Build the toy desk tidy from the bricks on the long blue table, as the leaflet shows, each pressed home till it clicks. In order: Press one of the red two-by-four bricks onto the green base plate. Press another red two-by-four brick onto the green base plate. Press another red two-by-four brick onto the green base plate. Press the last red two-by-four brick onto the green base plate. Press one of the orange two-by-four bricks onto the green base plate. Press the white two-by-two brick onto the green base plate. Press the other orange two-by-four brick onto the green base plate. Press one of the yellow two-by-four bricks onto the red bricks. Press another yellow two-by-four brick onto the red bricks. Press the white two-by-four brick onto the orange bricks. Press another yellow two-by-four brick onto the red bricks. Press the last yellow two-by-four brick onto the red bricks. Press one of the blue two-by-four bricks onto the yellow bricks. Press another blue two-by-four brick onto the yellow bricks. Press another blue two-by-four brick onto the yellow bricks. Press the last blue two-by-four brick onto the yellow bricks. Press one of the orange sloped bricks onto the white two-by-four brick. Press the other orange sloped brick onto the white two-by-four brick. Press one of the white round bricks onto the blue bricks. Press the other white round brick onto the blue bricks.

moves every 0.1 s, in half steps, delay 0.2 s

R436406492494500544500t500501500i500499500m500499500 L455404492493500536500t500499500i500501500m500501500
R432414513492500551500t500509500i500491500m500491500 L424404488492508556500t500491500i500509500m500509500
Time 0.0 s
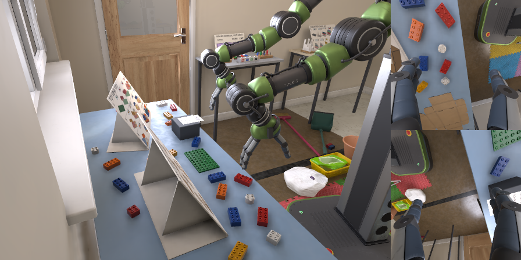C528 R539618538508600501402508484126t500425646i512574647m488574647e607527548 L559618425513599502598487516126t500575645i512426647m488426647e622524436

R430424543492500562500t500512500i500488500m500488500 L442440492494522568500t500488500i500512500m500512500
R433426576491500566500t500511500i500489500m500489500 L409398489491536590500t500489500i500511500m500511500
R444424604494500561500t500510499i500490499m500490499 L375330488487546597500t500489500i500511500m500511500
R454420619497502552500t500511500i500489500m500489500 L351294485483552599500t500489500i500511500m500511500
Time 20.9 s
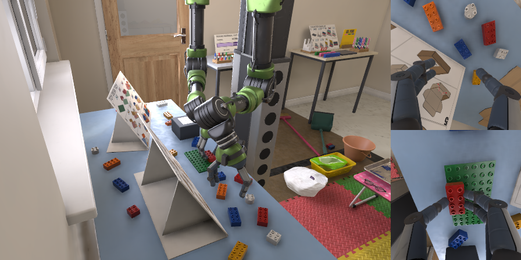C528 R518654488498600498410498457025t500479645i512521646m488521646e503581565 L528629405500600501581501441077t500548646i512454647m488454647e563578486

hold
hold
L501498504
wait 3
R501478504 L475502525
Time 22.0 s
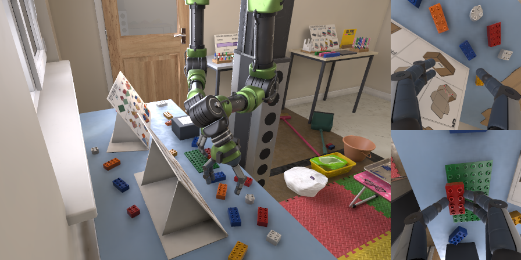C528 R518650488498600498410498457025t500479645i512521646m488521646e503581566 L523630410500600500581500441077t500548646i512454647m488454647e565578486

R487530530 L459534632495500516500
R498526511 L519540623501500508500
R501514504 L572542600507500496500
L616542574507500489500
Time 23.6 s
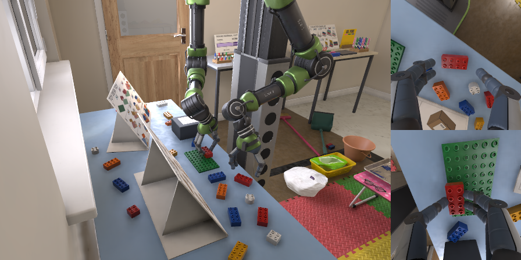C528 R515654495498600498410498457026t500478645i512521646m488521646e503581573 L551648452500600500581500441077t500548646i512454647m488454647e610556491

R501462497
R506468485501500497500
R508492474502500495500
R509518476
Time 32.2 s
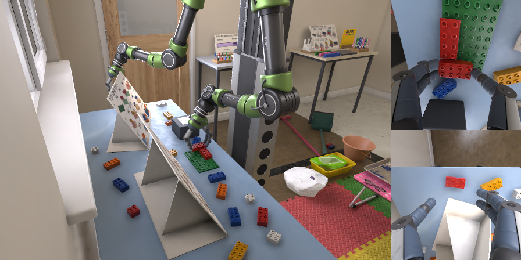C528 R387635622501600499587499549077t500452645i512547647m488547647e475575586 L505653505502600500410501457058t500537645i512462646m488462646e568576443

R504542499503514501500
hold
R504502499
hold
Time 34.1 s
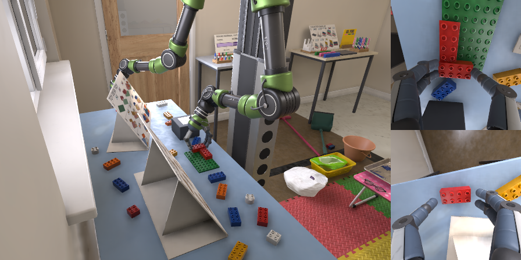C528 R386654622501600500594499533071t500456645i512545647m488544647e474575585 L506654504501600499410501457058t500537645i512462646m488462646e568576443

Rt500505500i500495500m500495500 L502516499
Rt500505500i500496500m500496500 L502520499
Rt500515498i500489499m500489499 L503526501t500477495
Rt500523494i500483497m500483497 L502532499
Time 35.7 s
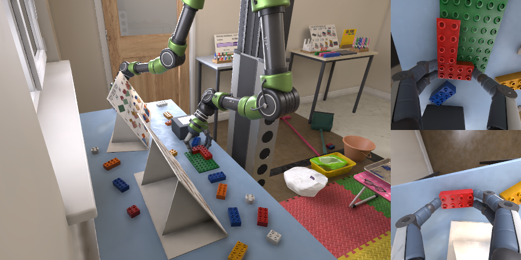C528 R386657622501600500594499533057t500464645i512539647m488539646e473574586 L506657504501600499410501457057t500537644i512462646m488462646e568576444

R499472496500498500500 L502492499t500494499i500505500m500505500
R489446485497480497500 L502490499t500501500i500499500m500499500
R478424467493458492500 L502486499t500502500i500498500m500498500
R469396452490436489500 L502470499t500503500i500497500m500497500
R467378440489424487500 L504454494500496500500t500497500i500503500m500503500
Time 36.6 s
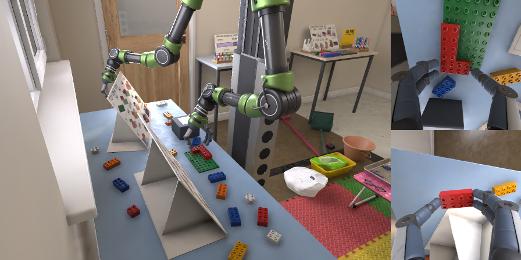C528 R380635613508600497573496569057t500464645i512539647m488539646e465571588 L506650502502600499411501454056t500536644i512462646m488462646e569575442

R498428452499470498500 L527486430496452489500
L512494468498478494500
hold
R500498500
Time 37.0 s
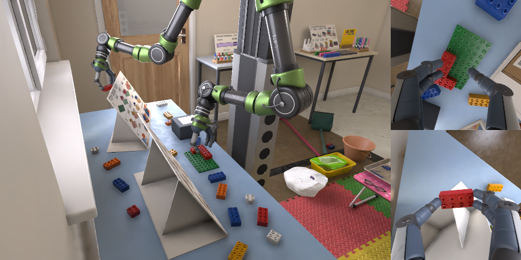C528 R378616601511599499547496588057t500464645i512539647m488539646e459568586 L511646487511599500434508425046t500532645i512468647m488468647e579573442

hold
hold
R509468476506494506500 L513500464495476498500
R515436452513486514500 L524500428488450496500
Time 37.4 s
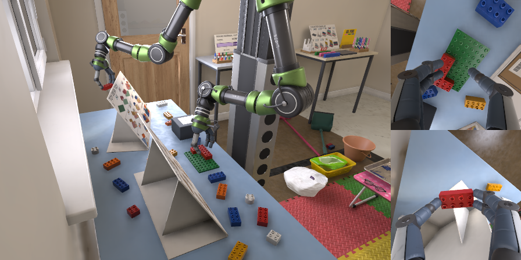C528 R377615600512599499545496589057t500464645i512539647m488539646e459568586 L512646486512599500436508424046t500532646i512469647m488469647e579573442

R524404428518480521500 L538500390484424491500
R535390416517480524500 L548498374485410486500
R542392414512484521500 L553498370489408480500
R550404417506490517500 L553500378492412477500
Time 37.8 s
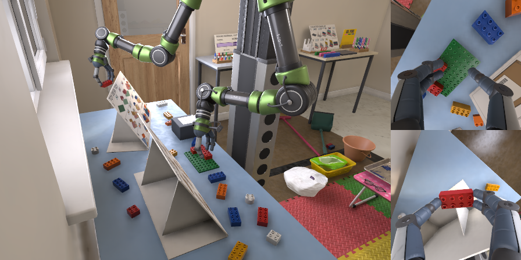C528 R379607595505600505540493591057t500464645i512539647m488539646e463571582 L514646477514599498454505411046t500532646i512469647m488469647e584572445

R555418420499496511500 L554502384493418473500
R566432420494502506500 L552504387493422468500
R575442417488508502500 L554506384494422464500
R587458415485514499500 L554504380495420468500
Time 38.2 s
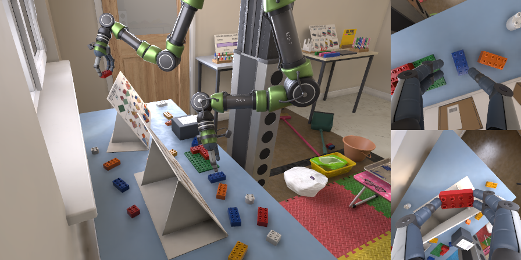C528 R386590581493599510534493594057t500464645i512539647m488539646e470574575 L523646456526596505505503400046t500532646i512469647m488469647e592571466

R597474412483520493500 L557502375495416472500
R605494411484524491500 L565498374493414486500
R606512415488526489500 L572500378490416501500
R608528419492526488500 L583502383482418517500
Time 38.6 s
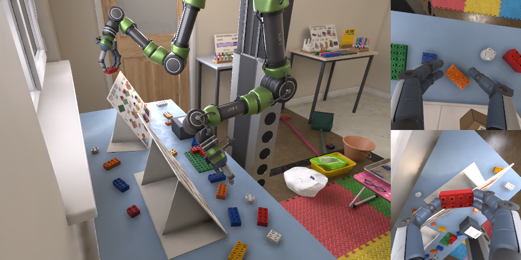C528 R399582566493600504541499591057t500464645i512539647m488539646e479578571 L532646437538591519550497413046t500532646i512469647m488469647e576576482

R613546421497522491500 L595506387468420530500
R616560420501516491500 L602506391453426537500
R617572422504506494500 L595504406445440531500
R615580423508496497500 L577502427448456522500
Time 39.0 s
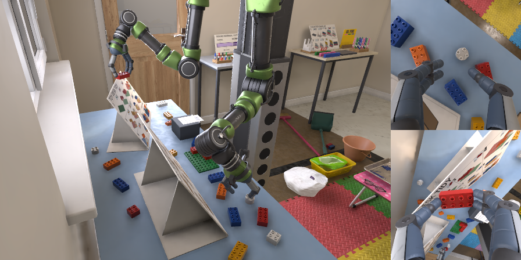C528 R417586552499600499554501584057t500464645i512539647m488539646e497581568 L544647417520594527585497448046t500532646i512469647m488469647e560579485

R611586422506486500500 L546500457463474510500
R608588421503478501500
R608588421500468500500
R608590419497462499500
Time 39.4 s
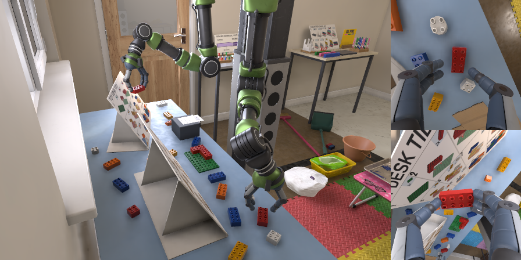C528 R437599538502600503554496584057t500464645i512539647m488539646e520579573 L558648403500600503597501476046t500532646i512469647m488469647e554578490

R608590419495454498500
R608590419494450494500
R608588419492444494500
R607588417494442494500
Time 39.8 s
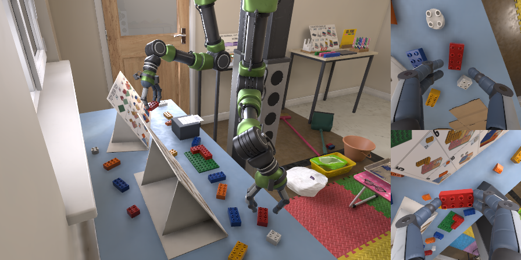C528 R455614525501600504536496593057t500464645i512539647m488539646e530575586 L558648402500600500597500478046t500532646i512469647m488469647e554578491

R607590417494438496500
R607590417495436498500
R607590417496434499500
R604586420497436503500
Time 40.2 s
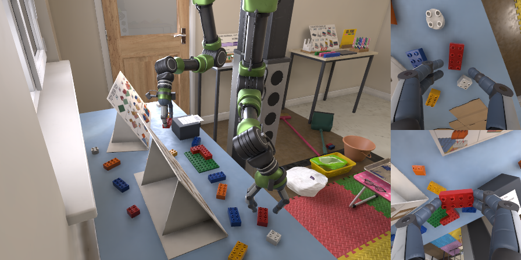C528 R473629511503600502504498600057t500464645i512539647m488539646e524574596 L558648403500600500597500477046t500532646i512469647m488469647e554578491

R592574430498444505500
R574558445498456505500
R546534467496472501500
R522516484
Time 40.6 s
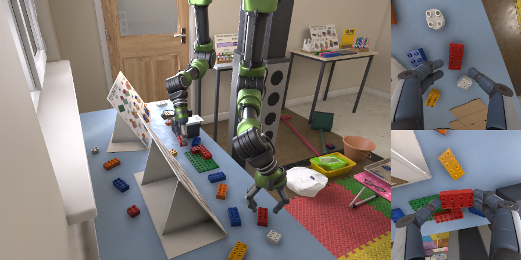C528 R490643498500600502468498595057t500464645i512539647m488539646e512577594 L558648402500600500597500477046t500532646i512469647m488469647e554578491

hold
hold
hold
hold
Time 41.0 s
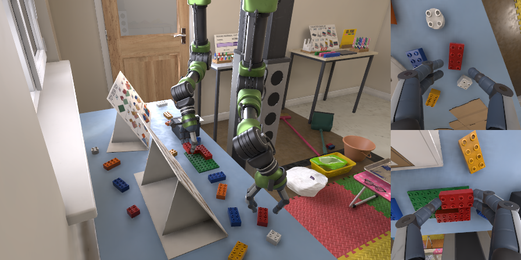C528 R496648494499600501456498590057t500464645i512539647m488539646e509578592 L558648402500600500597500477046t500532646i512469647m488469647e554578491

hold
hold
L500500500
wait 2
R503512503503500501500
R506524504
R506532506
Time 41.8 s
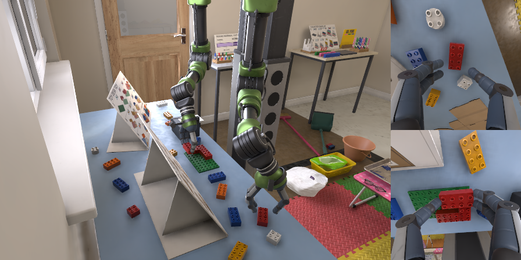C528 R496648494499600501456499590057t500464645i512539647m488539646e509578592 L558648402500600500597500477046t500532646i512469647m488469647e554578490

R504528505
R501518504
hold
hold
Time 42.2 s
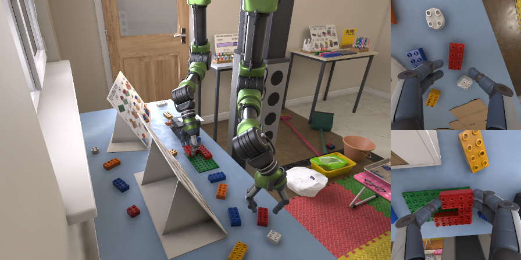C528 R496652494499600502456498590057t500464645i512539647m488539646e509578591 L558648402500600500597500477046t500532646i512469647m488469647e554578490

hold
R503502503502500499500 L499522503t500499500i500501500m500501500
R505506502 L499542503500502500500t500495499i500504499m500504499
R505510502 L499554503t500497500i500504500m500504500
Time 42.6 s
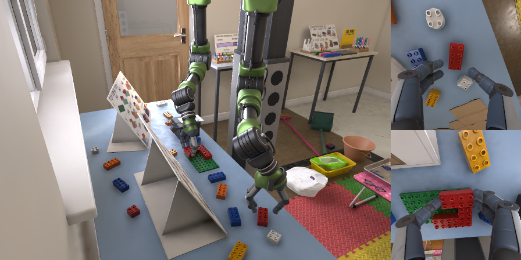C528 R496653494499600502456498590057t500464645i512539647m488539646e509578591 L558648402500600500597500477046t500532646i512469647m488469647e554578490

R503512501 L500548500t500494499i500505499m500505499
R500516500 L502530499t500498500i500503500m500502500
R500520500 L502514499t500496500i500505500m500505500
R501528502 L501504502t500496500
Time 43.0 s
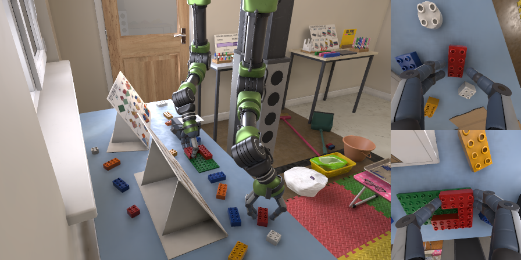C528 R497655495499600503456497590057t500465645i512539647m488539646e508578591 L558656403500600500597500477037t500527645i512473646m488473646e554578489

R501534502t500521495i500478496 Li500504500m500504500
Rt500522495i500479497m500479497 Lt500496500i500505500m500504500
R499528504 Lt500501500m500505500
Lt500496499i500503499m500503499
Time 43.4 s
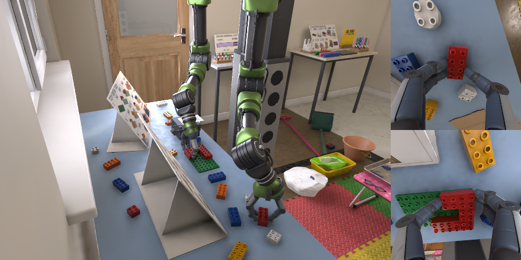C528 R497656494499600502456497590057t500466644i512541646m488541646e508578590 L558657403500600500597500477030t500524645i512477646m488477646e554578489

R499524504 Lt500487496i500509497m500509497
Lt500478492i500514495m500514495
Lt500478491i500515494m500515494
Lt500479491i500517494m500517494
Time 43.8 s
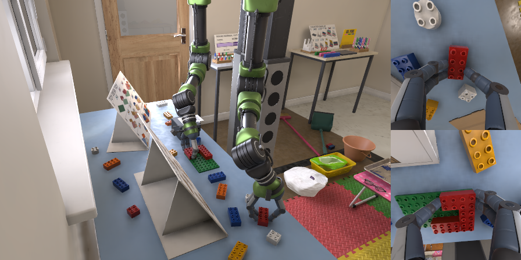C528 R497657494499600502456497590057t500466644i512541646m488541646e508578590 L558657403500600500597500477027t500523645i512479646m488479646e554579489

hold
Lt500480492
L499498496
hold
hold
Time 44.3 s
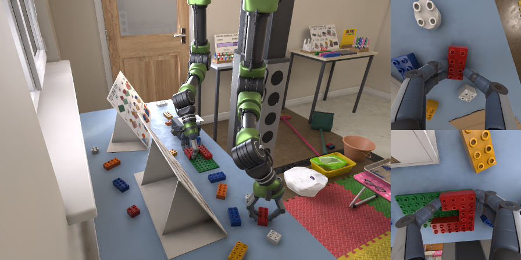C528 R497657494499600502456497590057t500466644i512541646m488541646e508578590 L558657403500600500597500477026t500521644i512479646m488479646e554579489

hold
R499508504t500516497i500484499m500484499 L498488501
R499494504t500505499i500494500m500494500 L494474500499500496500
R499492503t500499500i500501500m500501500 L469458502495498480500
R499488503t500499500i500502500m500502500 L438450504490494463500
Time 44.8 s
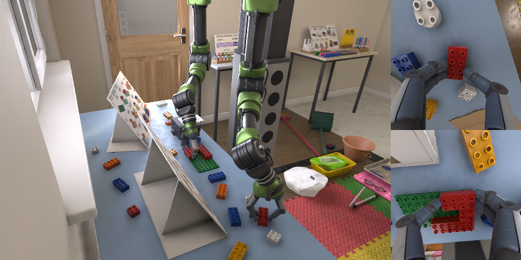C528 R497657494499600502456497590057t500466644i512541646m488541646e508578590 L558657402500600500597500477026t500521644i512479646m488479646e554579489

R501472502t500498500i500503500m500503500 L402442510472492457500
R498454501501496502500t500503501i500497500m500497500 L380440520456490464500
R485450493502474506500t500512499i500489499m500489499 L372450540444488492500
R466458486502448512500t500521496i500482498m500482498 L377466561442482522500
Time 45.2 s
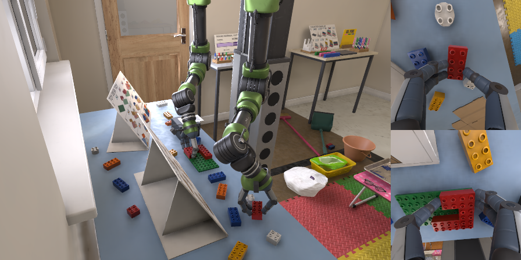C528 R497655495499600503456497590062t500463644i512543646m488543646e508578591 L550649403516599494596483480026t500521644i512479646m488479646e559579486

R444464483503422516500t500523494i500481497m500481497 L402484591454472552500
R440470487503420516500t500494502i500497501m500497501 L436496592472468560500
R459480491503446509500 L471500565488476544500
hold
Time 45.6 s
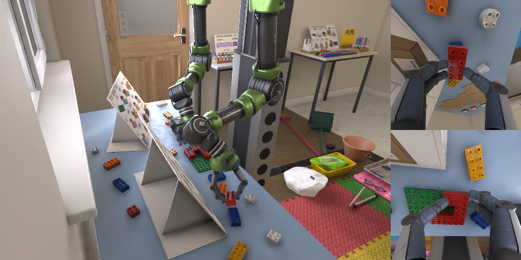C528 R492647493493600503436493577029t500481641i512528645m488528645e509579587 L529642411515592464598482495026t500521644i512479646m488479646e570578484

hold
hold
hold
R475500502498476505500 L493502530498478524500
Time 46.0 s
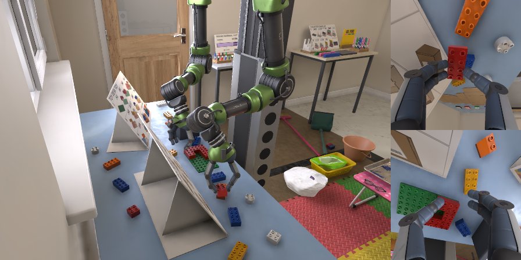C528 R486645492488599502421489560045t500469645i512531646m488530646e508580582 L525642418501592460600501506026t500521644i512479646m488479646e578575486

R446500504494452513500 L487504561497454546500
R415498506493424522500 L480508596504430560500
R400496511494410525500 L476508614514416561500
R393492509496400525500 L471508624528408550500
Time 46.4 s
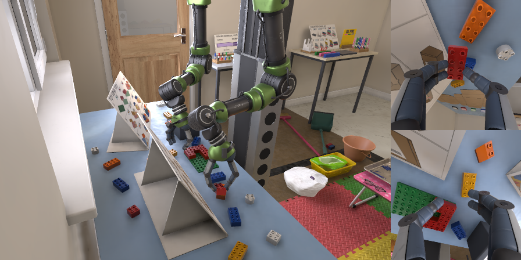C528 R483645492485599499415488551046t500468645i512531646m488531646e508580581 L524642422495591459598512516026t500521644i512479646m488479646e581574487

R394490505498396524500 L469508625538402536500
R401488494498396524500 L467510625543400519500
R407488487495396523500 L464510624545400508500
R412488477498396524500 L463510627542398505500
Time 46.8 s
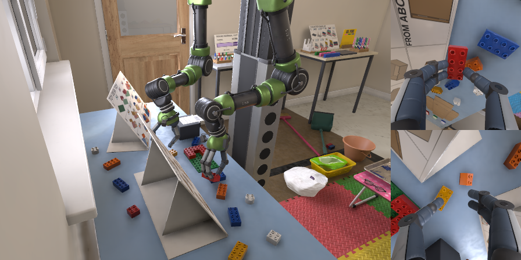C528 R465644493476596484403476500046t500468645i512531646m488531646e507581574 L519644442488592463570534563026t500521644i512479646m488479646e590570487

R414488470500396525500 L466510628535396505500
R414490460505396528500 L468510629530394509500
R416490451512398528500 L471510626525396511500
R414492441521398525500 L477508611522408509500
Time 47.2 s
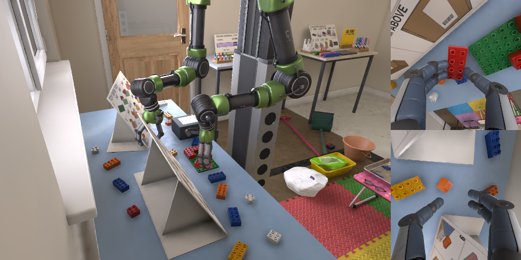C528 R450642489478592467424463446046t500468645i512531646m488531646e501581566 L513646462500598481520519596026t500521644i512479646m488479646e591571481

R415492436531400521500 L480506589518426509500
R419492437537400515500 L488504557513454506500
R424496446539402510500
R430502463540400505500
